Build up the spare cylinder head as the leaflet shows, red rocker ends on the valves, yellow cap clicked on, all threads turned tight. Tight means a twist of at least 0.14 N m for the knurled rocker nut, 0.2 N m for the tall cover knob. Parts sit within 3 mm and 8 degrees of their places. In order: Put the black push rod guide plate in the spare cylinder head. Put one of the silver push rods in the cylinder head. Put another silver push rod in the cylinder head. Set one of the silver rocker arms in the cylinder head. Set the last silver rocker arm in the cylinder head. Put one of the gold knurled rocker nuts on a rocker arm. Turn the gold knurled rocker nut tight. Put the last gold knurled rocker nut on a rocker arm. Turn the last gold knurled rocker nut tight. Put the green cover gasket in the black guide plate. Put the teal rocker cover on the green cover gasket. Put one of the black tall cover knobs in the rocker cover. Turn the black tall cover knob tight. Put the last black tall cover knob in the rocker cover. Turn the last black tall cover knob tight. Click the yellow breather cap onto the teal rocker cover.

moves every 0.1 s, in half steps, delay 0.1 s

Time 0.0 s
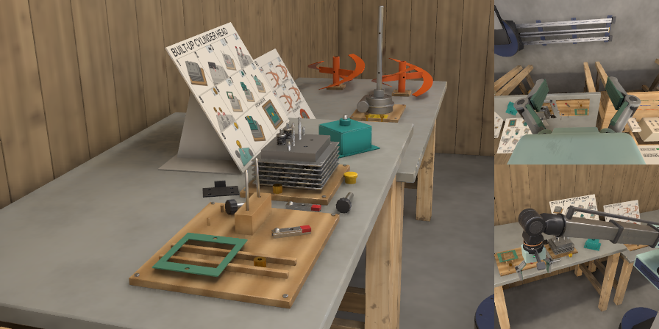C519 R630516421500600500465500406096e636467444

hold
B500505500
B500518500
B500535500
B499546500
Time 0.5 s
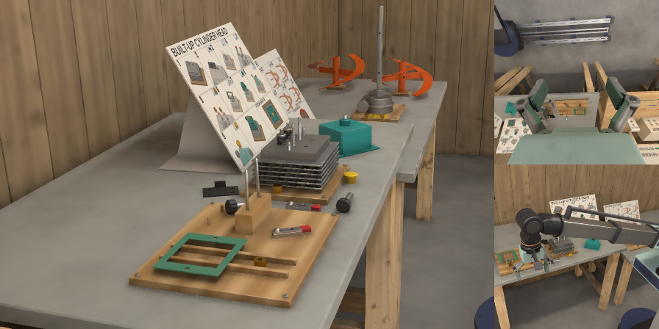C519 R627515415500600500465500406096e634467437

B499548499
B500540499
B500525500
hold
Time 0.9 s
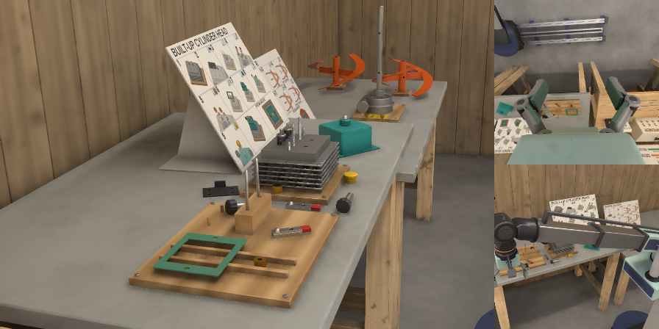C519 R621516398500600500465500406096e627467421

hold
hold
hold
hold
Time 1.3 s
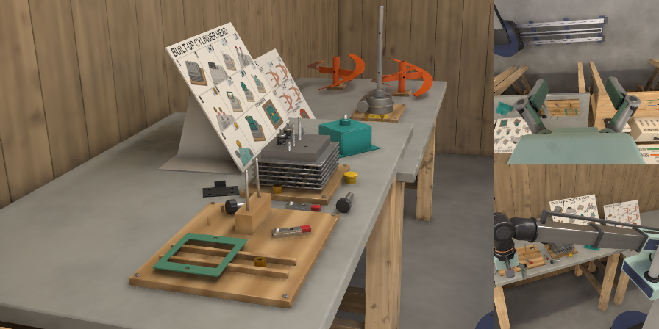C519 R621516398500600500465500406096e628467421

hold
hold
R493504509500500500460
R483510519500498500460
R465520541500496500460
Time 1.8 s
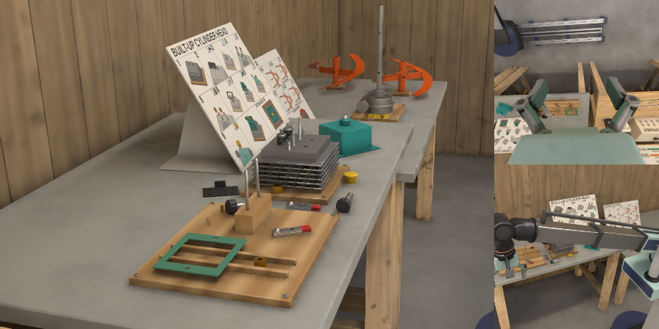C519 R621516399500600500465500406091e627467422

R448530560500494500460
R430540582500494500461
R419546596500492500500
R412552605500492500500
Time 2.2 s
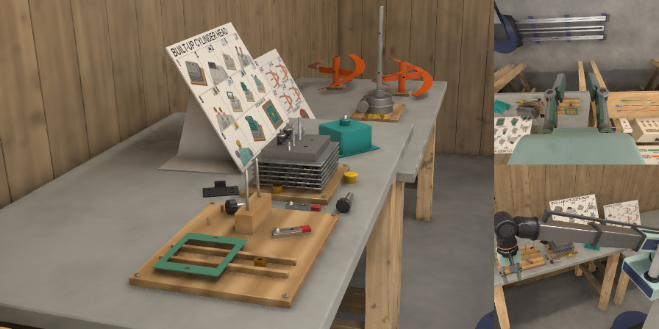C519 R613521408500600500468500405020e619473433

R408552609500492500500
R406554611500492500500
R406554611500492500500
R406554609500490500500
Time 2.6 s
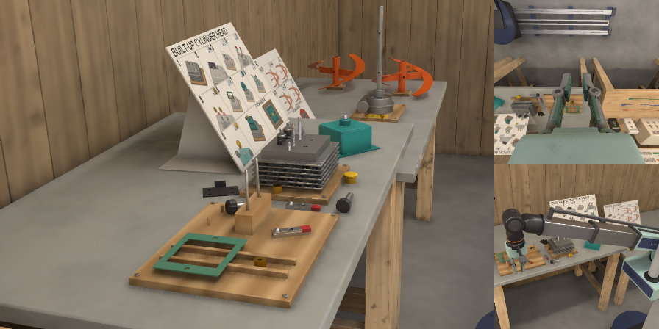C519 R598529425500600500472500404020e606481449

R408554609500490500500
R406554609500490502500
R406554611500492502500
R406554611502492502500
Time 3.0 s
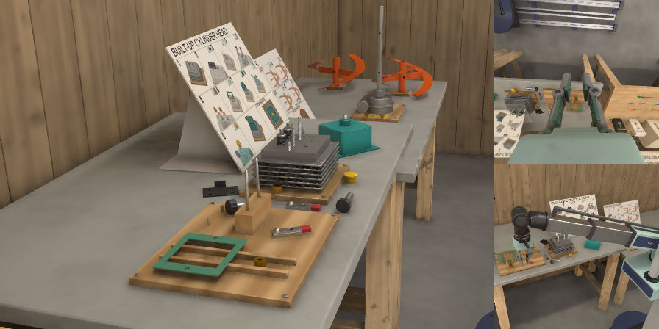C519 R584537442500600499477500403020e594488465

R408554611502492500500
R408554609502492500500
R408554609500490500500
R406554609500490500500
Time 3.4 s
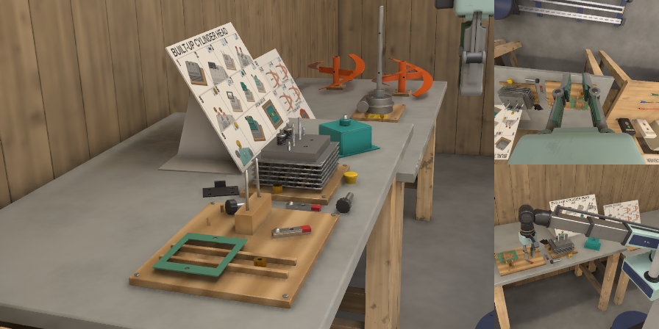C519 R569546459500600500481500402020e581496481

R406554611500490502500
R406554611500492502500
R406552611500492502500
R406554611500492500500
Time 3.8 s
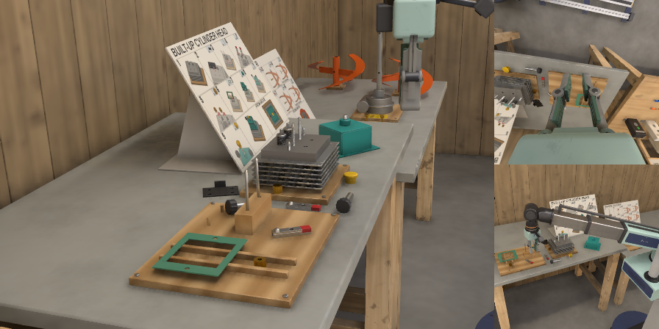C519 R554554476500600500486500401020e569504496

R406554611500492500500
R408554609500490500500
R408554609
R408554609502490502500
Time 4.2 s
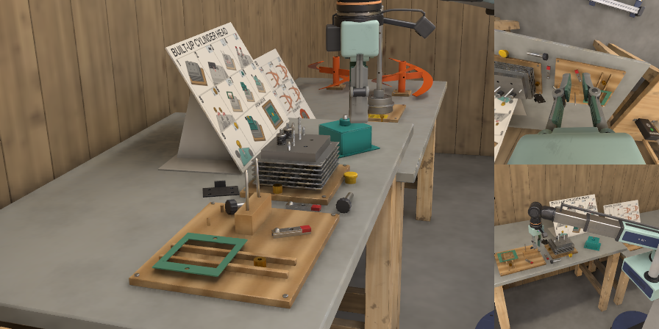C519 R539563493500600499491499400020e556511512

R406554611502490502500
R406552611502490502500
R406554611500492500500
R406554609500492500500
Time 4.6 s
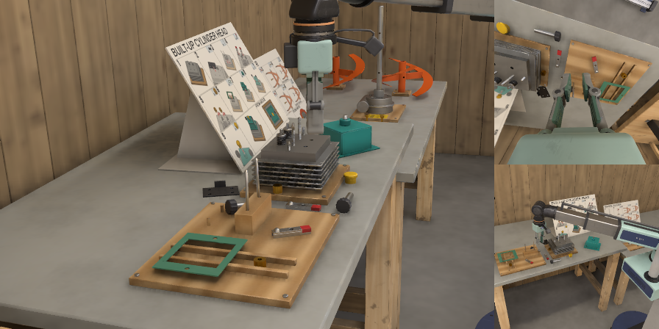C519 R525571511500600500496500400020e543518526

R406554609500492500500
R406554609500492500500
R406554611500490502500
R408554609500490502500
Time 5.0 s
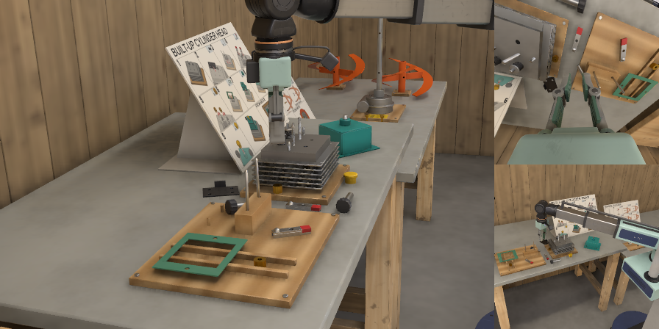C519 R510580527500600500501500400020e530526541

R410554609502492502500
R414556603502492500500
R419558596502492500500
R432558581
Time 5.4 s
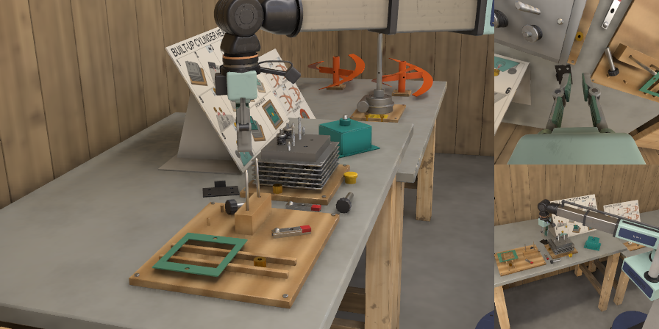C519 R497587542500600500505500400020e520531552

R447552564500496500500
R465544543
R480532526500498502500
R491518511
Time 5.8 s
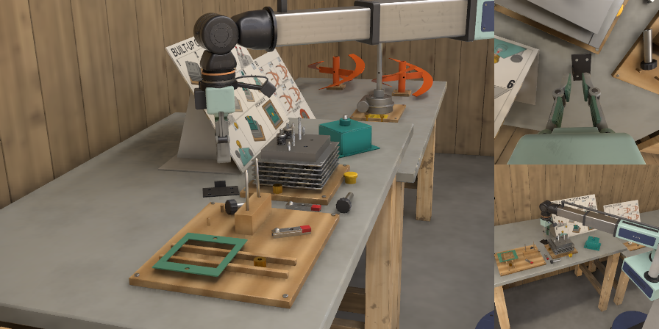C519 R487596554501600500508500400020e511540562

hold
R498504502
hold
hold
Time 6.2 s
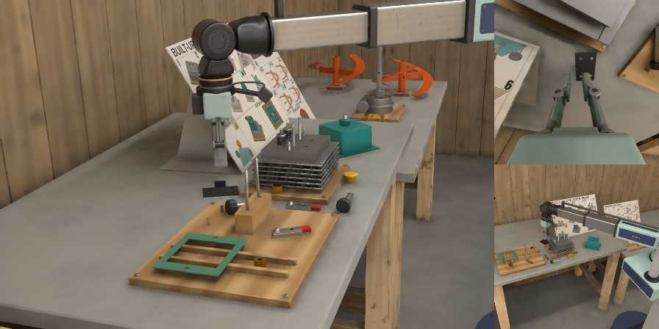C519 R487598555500600500508500400020e511541562

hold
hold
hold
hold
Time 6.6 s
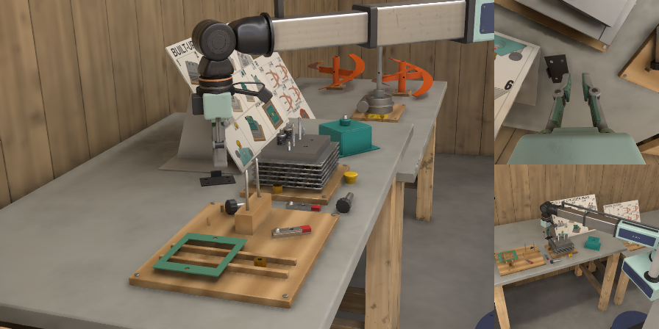C519 R487598555500600500508500400020e511541562

R496498506500498500500
R493498517
R488498531500496500500
R485502541500494498500
R483508543500494498500
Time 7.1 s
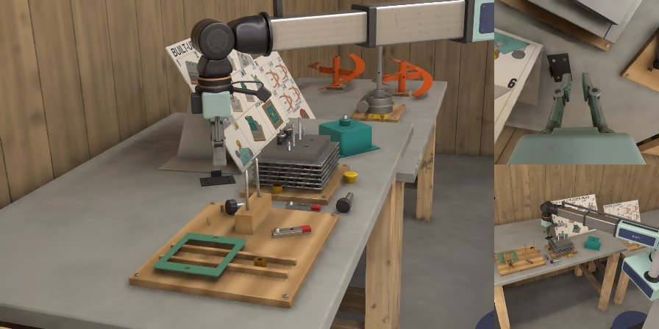C519 R485598558500600500510500400020e509541566

R485514539500494500500
R488516529
R493514519
hold
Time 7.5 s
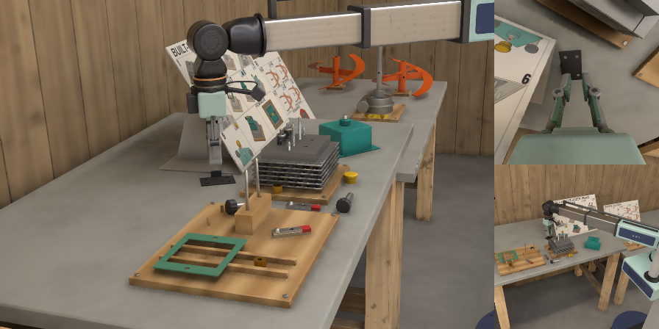C519 R483600563500600500512500401020e507543570

hold
hold
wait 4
R500500498 B500499500
R498500496 B500498500
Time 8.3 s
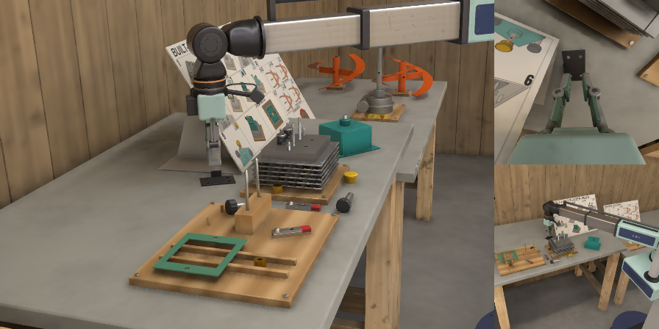C519 R483600564500600500513500401020e507543571

R495500492 B500496500
R495500488 B500494500
R493500483 B500492500
R492500479 B500491500
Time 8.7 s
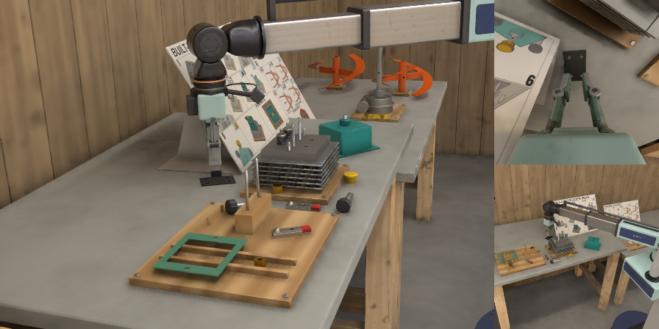C519 R483600565500600500513500401020e507543571

R490500473 B500490500
R490500471 B500488500
R487500467 B500486500
R487500465 B500485500
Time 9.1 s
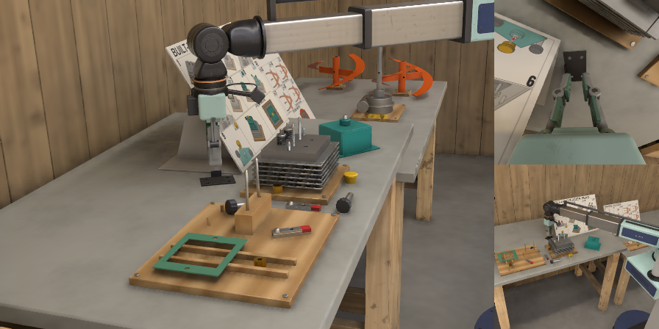C519 R483601565500600500513500401020e508543572

R485500461 B500485500
R485500457 B500485500
R485500457 B501484500
R485500457 B501483501
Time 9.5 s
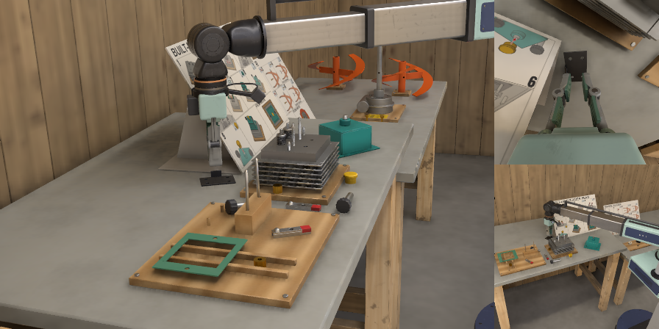C519 R483600565500600500513500401020e507543573

R483500459 B500484501
R485498457 B500484500
R485500457 B500485500
R485500461 B500485500
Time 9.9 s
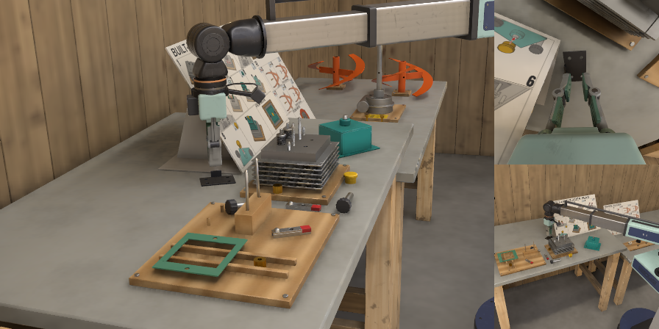C519 R483601565500600500513500401020e507543573

R487500463 B500487500
R487500467 B500488500
R490500469 B500489500
R490500473 B500490500
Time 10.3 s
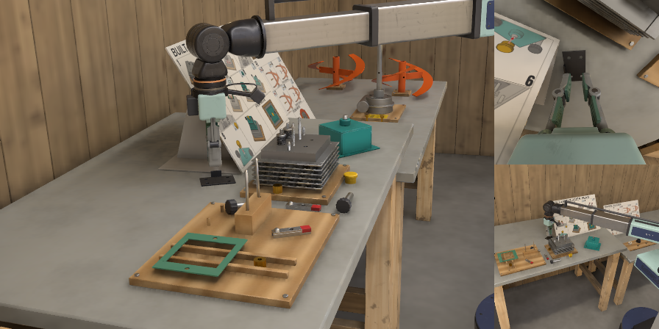C519 R483600564500600500513500401020e507543573

R492500477 B500492500
R493500481 B500494500
R495500486
B500498500
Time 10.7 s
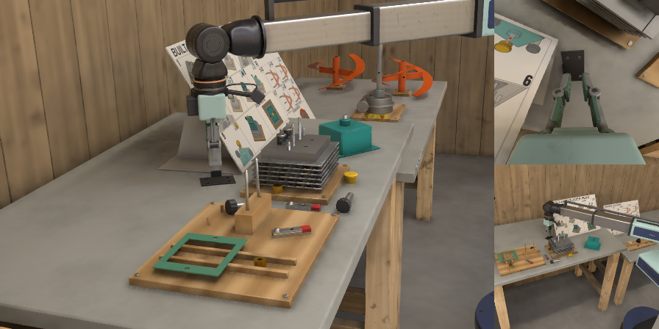C519 R483600563500600500513500401020e507543572

hold
hold
hold
R500500500
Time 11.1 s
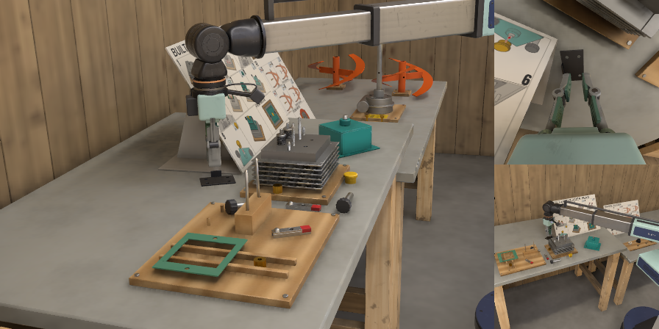C519 R483600563500600500513500401020e506543572

R500492500
R500484500500504500500
R500472500500516502500
R500462502500532504500
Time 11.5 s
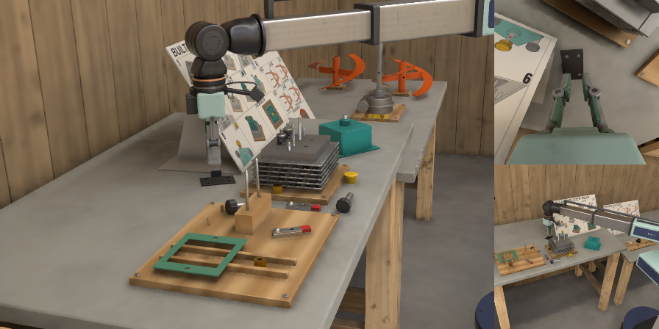C519 R483598563499600500510500401020e507541572

R500458502500554506500
R500462504501574508500
R500472504503592510500
R500484506503602512500
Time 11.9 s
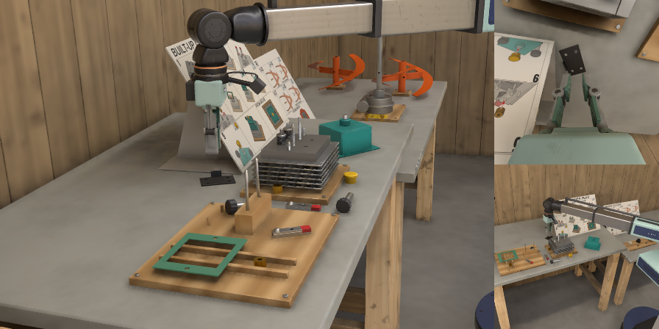C519 R483592564496600501476500403020e509536572

R500494506505606512500
R500500506507608512500
R501504508511608511500
R501508508515608511500
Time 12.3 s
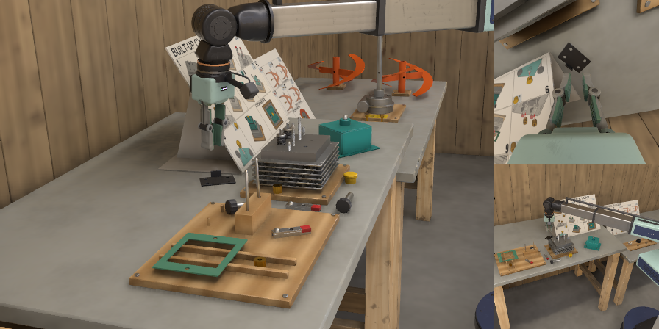C519 R483592565492599508427500432020e510536570

R503514510519598513500
R503522514525586512508
R503530514527566512500
R503534514527546508500
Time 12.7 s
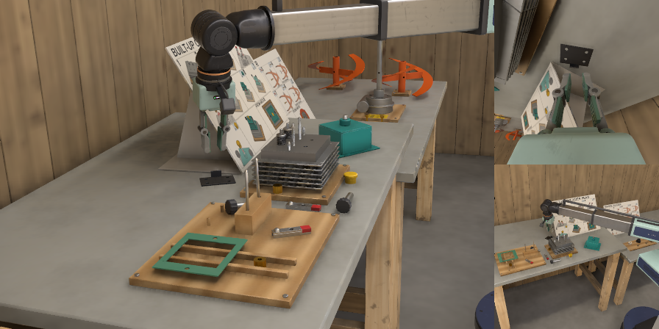C519 R483595567494597523403500474020e510540564

R503534510523526506500
R502528506
R500518504
hold
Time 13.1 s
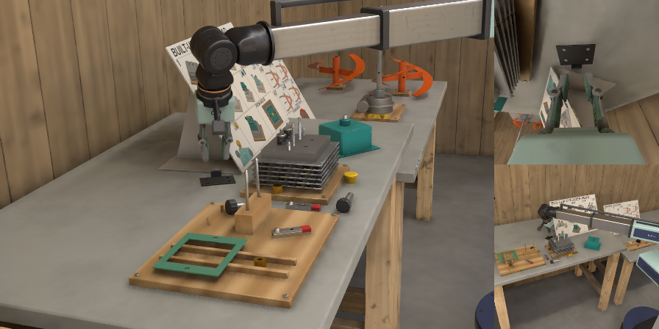C519 R484599568495594533401500485028e510544560

R498504502502500500500
hold
R500500500
hold
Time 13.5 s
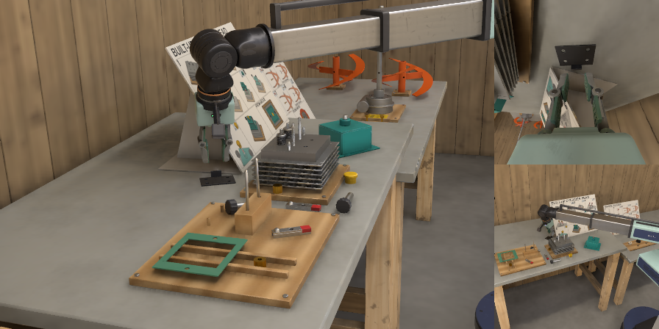C519 R484600568495594534401500485028e509546559

hold
R500504500
R500510500
R500520500
R500528500
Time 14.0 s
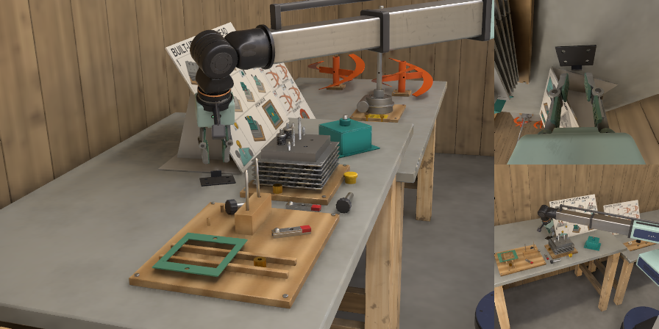C519 R484601568495594534401500485028e509547559

R498534500
R498534500
R500526500
R500518500
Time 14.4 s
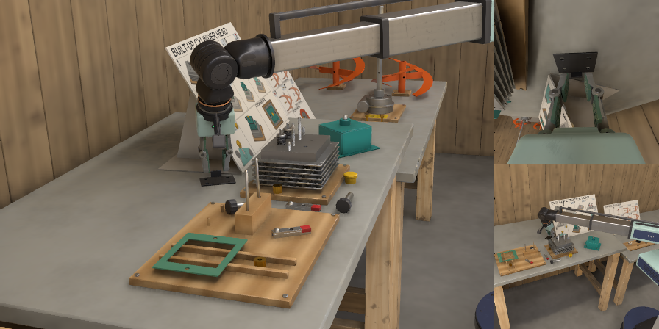C519 R484606568495594534401500485028e509551559

hold
R500506500
hold
R500502500500500500472
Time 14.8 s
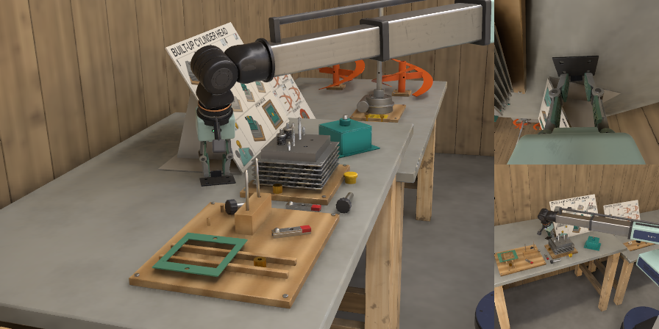C519 R484607568495594534401500485028e509552559

hold
hold
hold
hold
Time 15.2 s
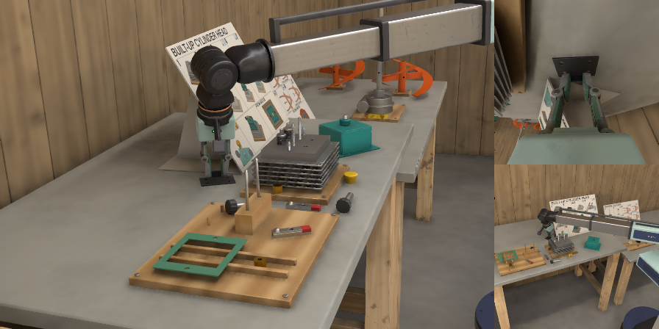C519 R484607568495594534401500485021e509553559

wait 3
R500492500
R500482500
R500466500
R500448500500498500500
R502430500500494500500
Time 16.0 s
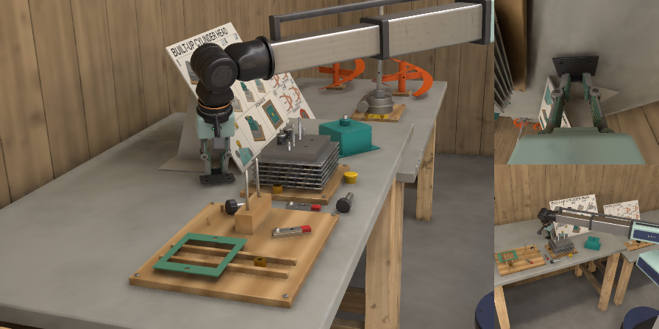C519 R484605568495594534401500485021e509549559

R506418498500488500500
R514414497500472500500
R520414495500452500500
R529422492500428500500
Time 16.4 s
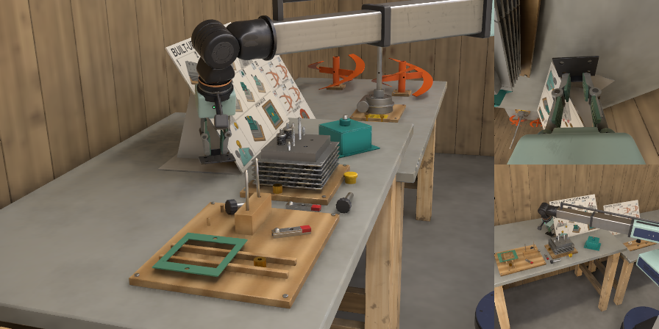C519 R485592568492594533403500476021e513537560

R537434487500408500500
R543448487500394500500
R545458485500388500500
R547466484500384500500
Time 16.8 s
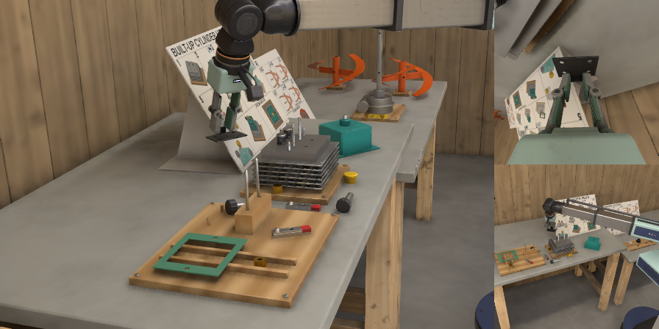C519 R490582566477594525425500434021e527529563

R547472484500384502500
R547476484500384502500
R549478484500384502500
R549478484500384500500
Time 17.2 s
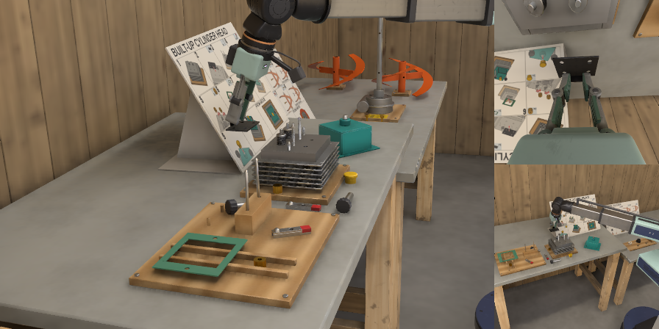C519 R498578564467594507478500402021e540526572

R549480484502384500500
R549482484500384500500
R551482484500382500500
R551482484500382500500
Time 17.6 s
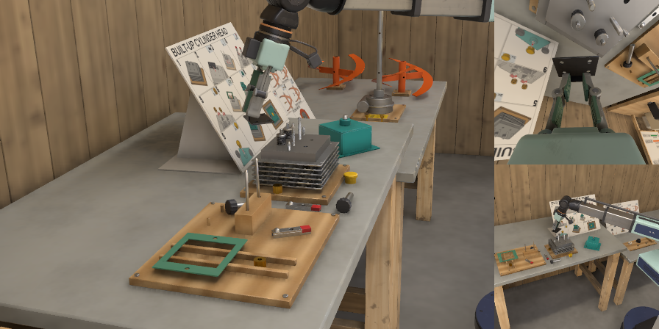C519 R505575561469594487539500408021e546523580

R553482484500382500500
R551482486500384500500
R551482486498384500500
R551482486498384500500
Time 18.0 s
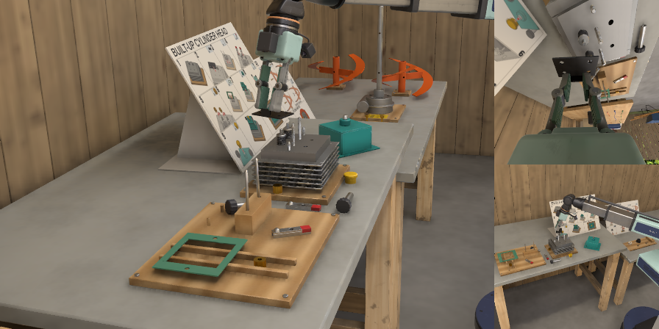C519 R513572559483594471586500449021e546521585

R553484486500382500500
R553484488500382500500
R553484488500382500500
R553486488500382500500
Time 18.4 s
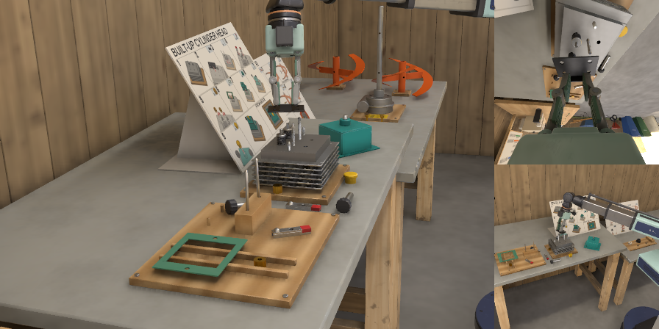C519 R522570557503594466600500509021e542519585

R551486488500384500500
R551490490500384498500
R549494490500388498500
R544500493500398498500
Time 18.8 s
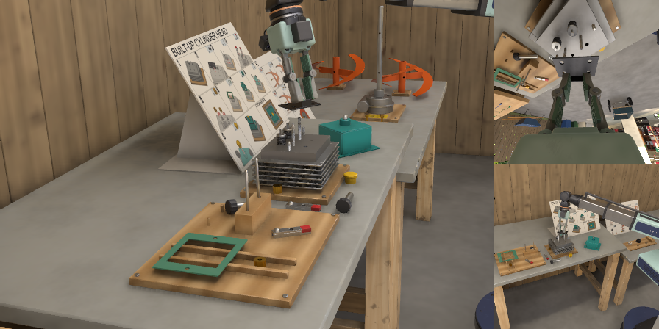C519 R530568555522594475575500566021e540517578

R538506493500414500500
R528510494500438500500
R518512497500460500500
hold
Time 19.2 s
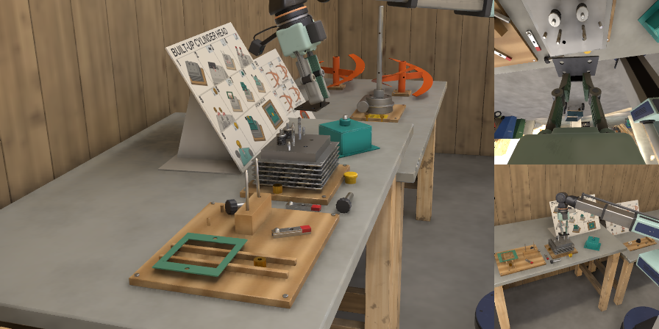C519 R535569554531594487539500592021e540518572

hold
hold
R500502500
hold
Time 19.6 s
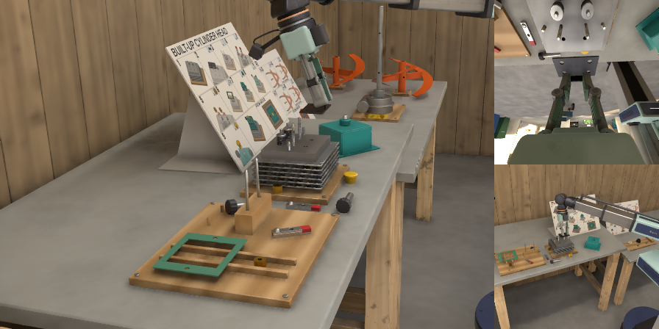C519 R536569554532594489534500594021e540519571

hold
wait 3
R496500502
R490502503
R482506505
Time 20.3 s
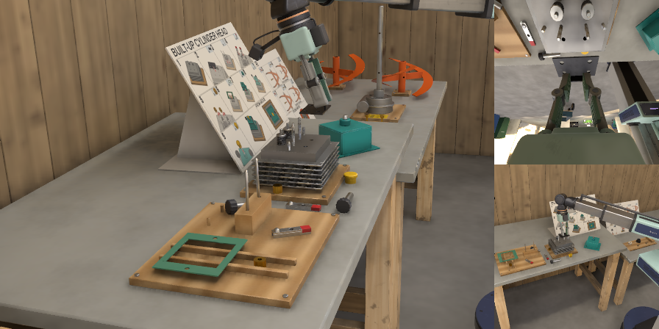C519 R536570554532594489534500594021e540519571

R474510506
R471514508
R473518508
R478522506
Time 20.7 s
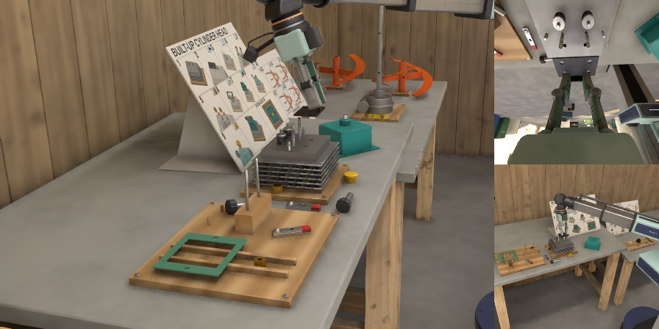C519 R533571555532594489534500594021e537520572

R486526503
R492532501
R496540500
R500548500
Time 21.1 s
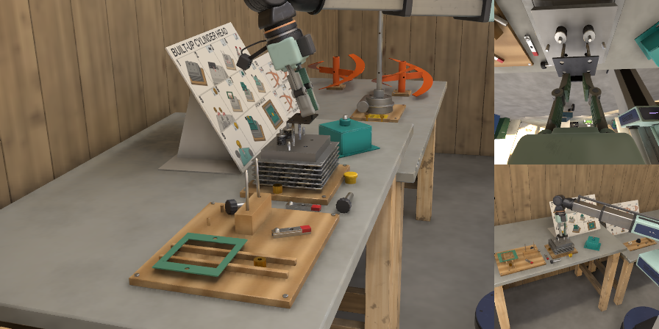C519 R530576555532594489534500594021e534525572

R496554502500500500500
R498548502
R500540500
R502526500
